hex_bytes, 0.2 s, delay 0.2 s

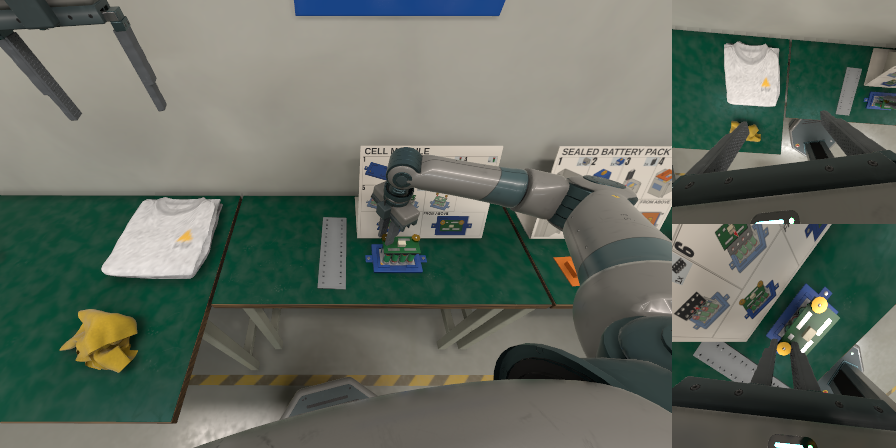R 148 632 437, 0 100 0, 49 0 -87, 23. L -379 234 435, 0 100 0, 98 0 22, 128. Base. Camera 1534, 0 79 61, 100 0 0

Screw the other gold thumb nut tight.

8047FF8017FF801CFDFF1800800800800800800000800800800
